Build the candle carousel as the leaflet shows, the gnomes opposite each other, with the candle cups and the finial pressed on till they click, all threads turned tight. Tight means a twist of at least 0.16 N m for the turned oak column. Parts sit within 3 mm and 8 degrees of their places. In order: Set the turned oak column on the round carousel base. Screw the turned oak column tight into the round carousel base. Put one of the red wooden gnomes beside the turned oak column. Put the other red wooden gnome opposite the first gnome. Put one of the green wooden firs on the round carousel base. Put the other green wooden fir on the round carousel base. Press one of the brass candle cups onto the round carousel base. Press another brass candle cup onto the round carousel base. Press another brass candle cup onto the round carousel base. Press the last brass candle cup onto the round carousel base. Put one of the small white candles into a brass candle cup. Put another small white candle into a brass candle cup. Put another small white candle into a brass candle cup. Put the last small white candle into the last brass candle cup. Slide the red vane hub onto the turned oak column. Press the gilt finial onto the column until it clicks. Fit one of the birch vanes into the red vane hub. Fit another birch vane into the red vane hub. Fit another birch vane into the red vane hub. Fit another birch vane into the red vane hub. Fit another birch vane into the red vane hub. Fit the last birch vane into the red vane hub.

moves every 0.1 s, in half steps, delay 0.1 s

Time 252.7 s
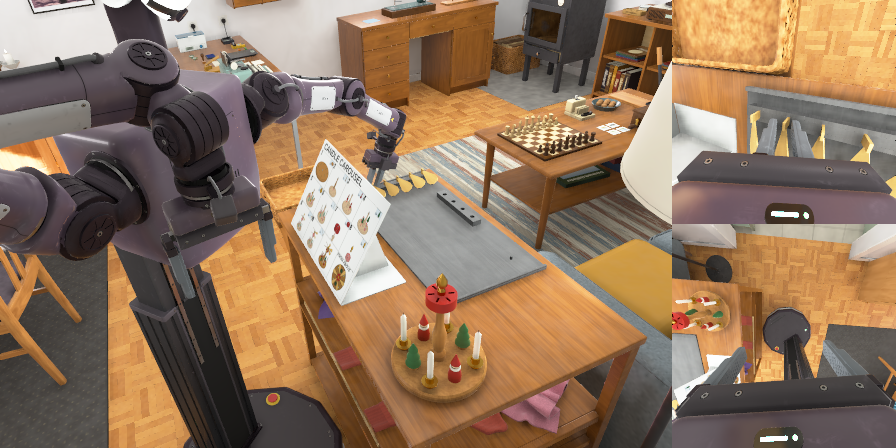C535 R457606376500600500415500447110e392533334 L513710604467594492586533538020e496606545

hold
hold
L498496498502500500497
hold
L498498498500500500497
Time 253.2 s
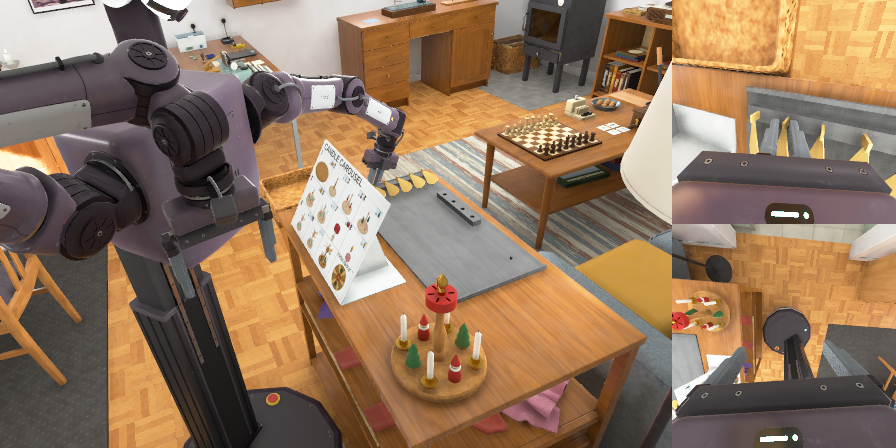C535 R457606376500600500415500447110e392533334 L513710604468594493586532538015e496605546

hold
L496498499500500500497
hold
L498498498500500500497
hold
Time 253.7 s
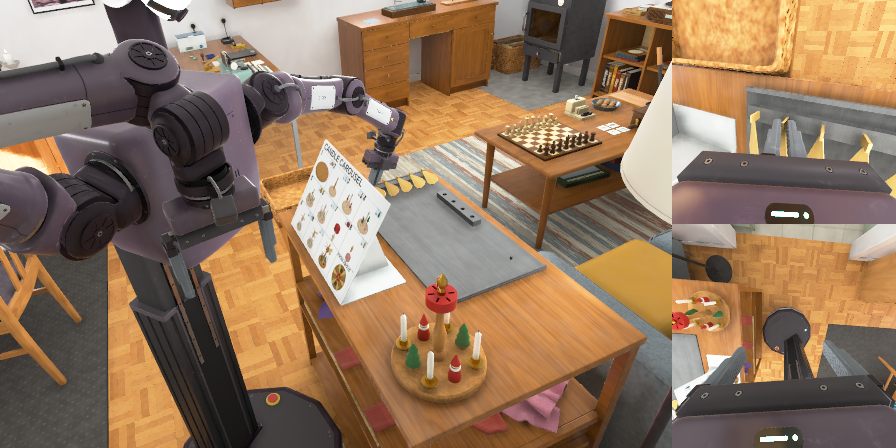C535 R457606376500600500415500447110e392533334 L513710604468594492586533538007e496605546

hold
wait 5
L500498498
hold
hold
L498490498
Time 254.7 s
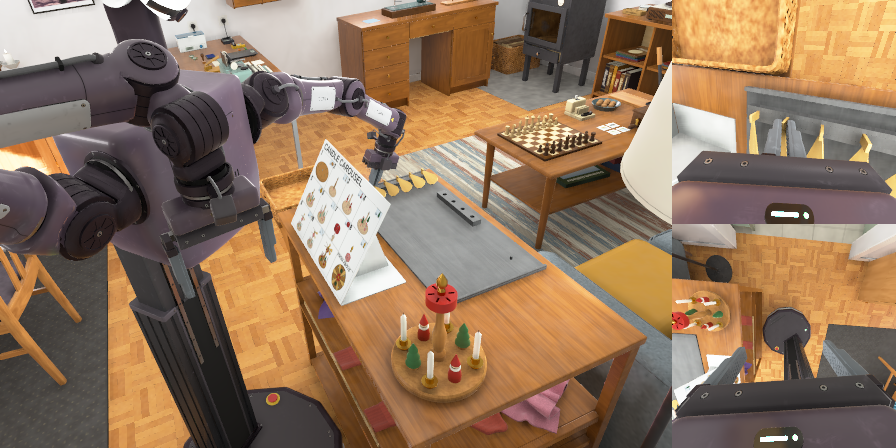C535 R457606376500600500415500447110e392533334 L513710604467594492586533538007e496606545

L498482498
L498472498
L498468498
L496476499
hold
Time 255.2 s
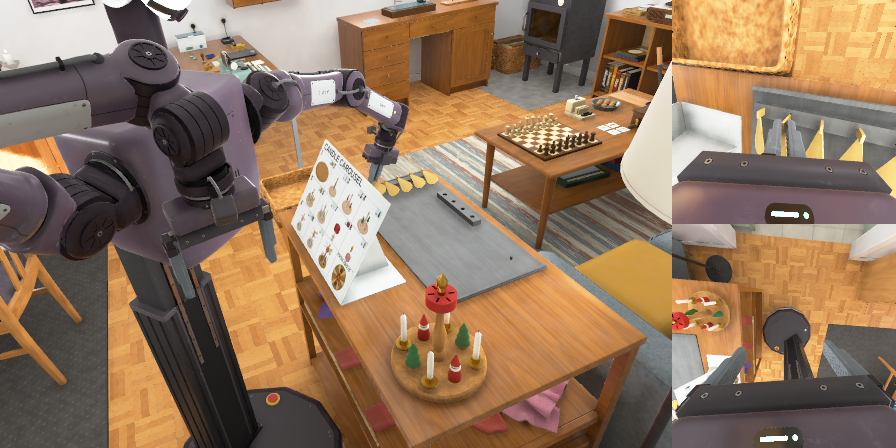C535 R457606376500600500415500447110e392533334 L514705604468594492586533538007e497601547

hold
L498498498
L498496498
L499488496
L499478494502504498500
L504466479503510493500
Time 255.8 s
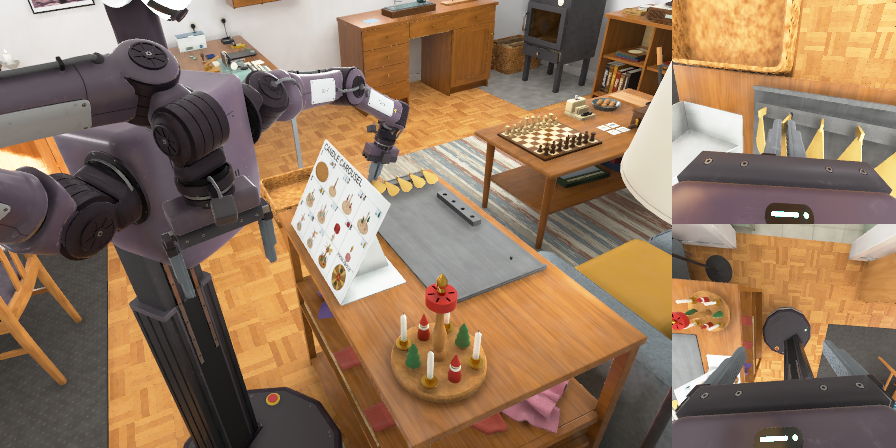C535 R457606376500600500415500447110e392533334 L514703604468594492586533538007e497600547

L508458460502518489500
L513462436500524488500
L519466416499528486500e422442539
L526470407501530484500
L529472402501532484500
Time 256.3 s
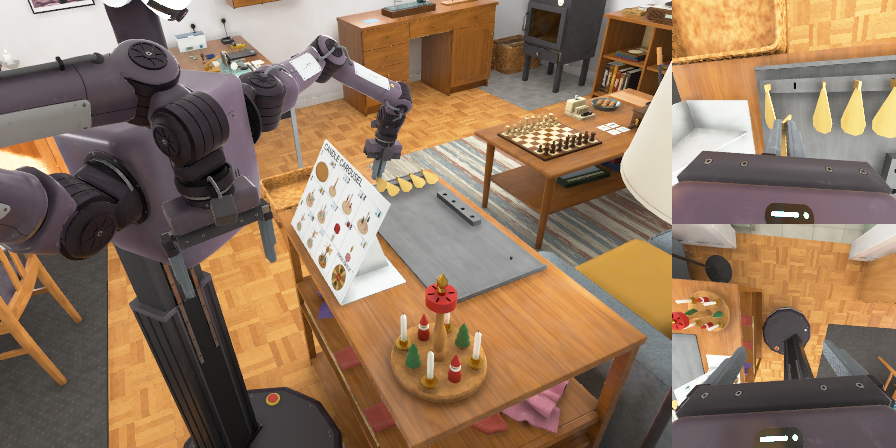C535 R457605376500600500415500447110e392533334 L518694590477597499595523522007e482583557

L532476397497532484500
L530476400497532486500
L530478398495532487500
L528478398495532487500
L526476399496530489500
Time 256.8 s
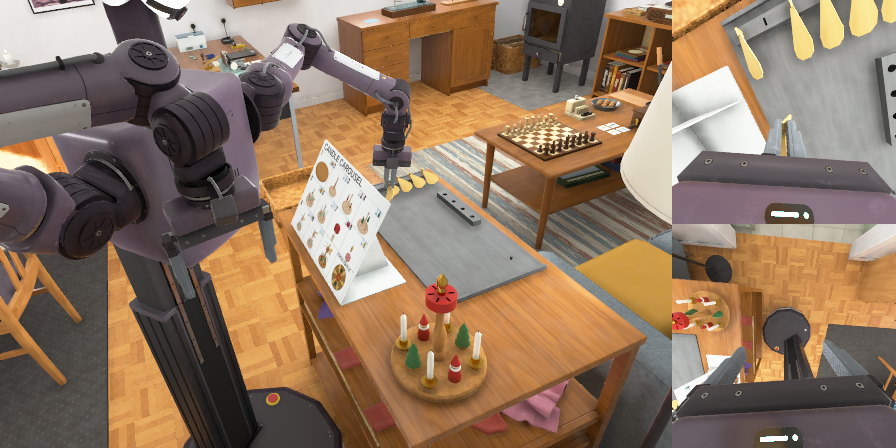C535 R457606376500600500415500447110e392532334 L526687562492600502599509491007e470577560

L525474397494530491500
L526476399495532495500e516514499
L524476399497532496500
L522476399500532498500
L518476398500532500500
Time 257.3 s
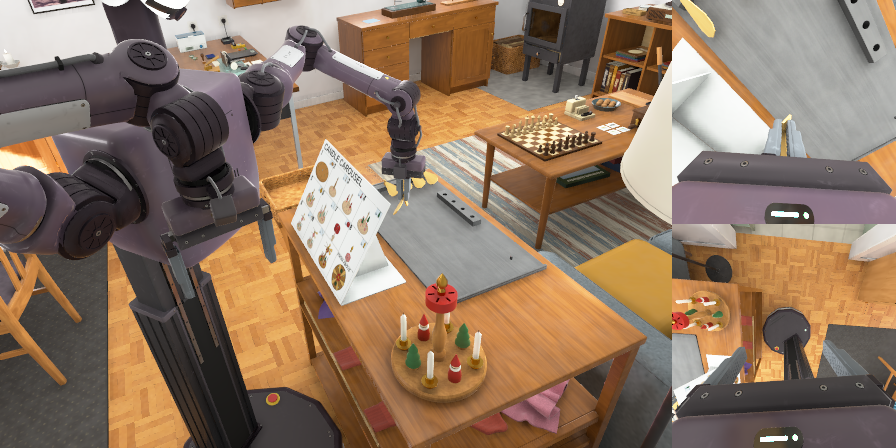C535 R457606376500600500415500447110e392532334 L534681534500600500592500461007e473579560

L511476396500532500500
L505476397500532500500
L497474396498532500500
L491474396498532500500
L487476397500530500500
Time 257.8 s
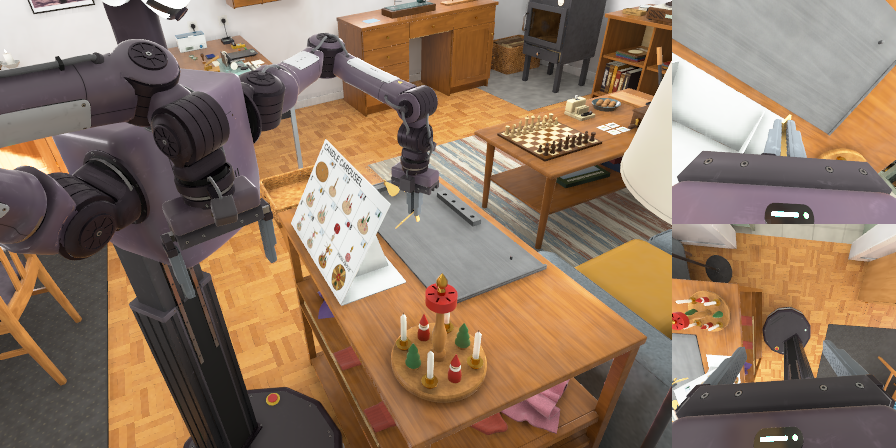C535 R457606376500600500415500447110e392532334 L537674505500600500575500434007e487583554

L485476397500530500500
Re502502500 L485476397500532498500e566512452
L486476401501532496500e568496445
Re504500499 L487474400503530493500e568482435
Re504502499 L485476399502530489500e567478427
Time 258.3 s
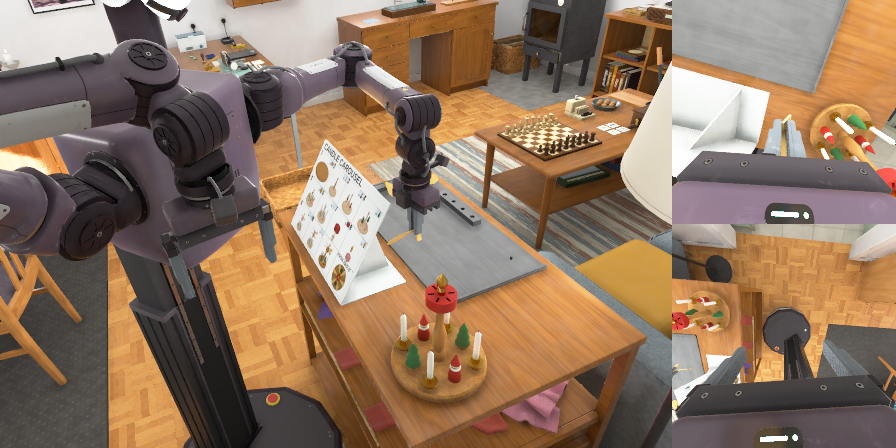C535 R457606376500600500415500447110e392532334 L534668477502600500552499415007e505586542

L487476397500532488500e559470422
L487474397499532486500e555458413
L489474396499532484500e548444406
L489476396497532484500e536436400
L488476404497528484500e523432405
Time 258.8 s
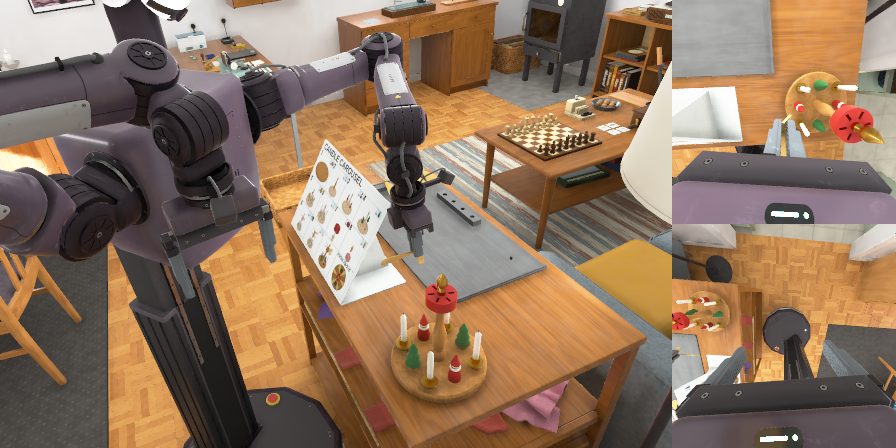C535 R457605375500600500415500447110e392533334 L531661448514599499523495403007e521576519

L488478415497526486500e513440414
L490482433496522489500e505464438
L494486452496514493500
L497492474497508496500
hold
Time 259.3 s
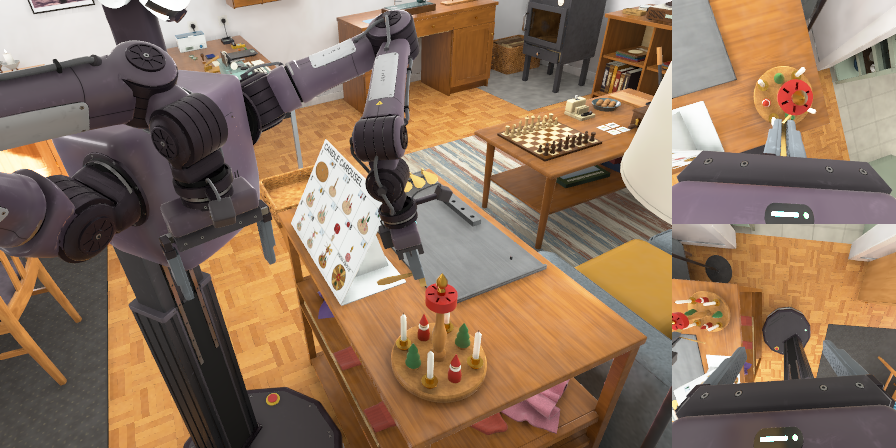C535 R456606375500600500415500447110e392533334 L529656426525597492501492400007e524563499

hold
hold
L498498500500500498500
L498498500
L500500502
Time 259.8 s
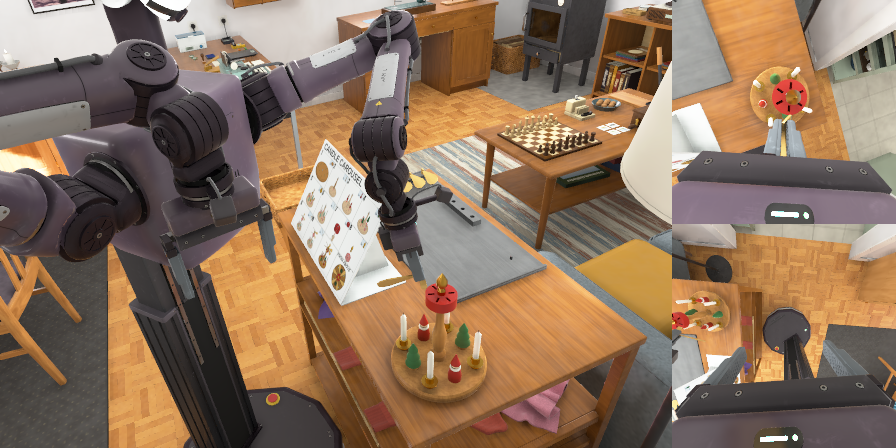C535 R457606375500600500415500447110e392533334 L529656425525596491499491400007e524563498

L507500503500502500500
L513502501502504498500
L513506501
L510508500502502498500
L506510501500502498500
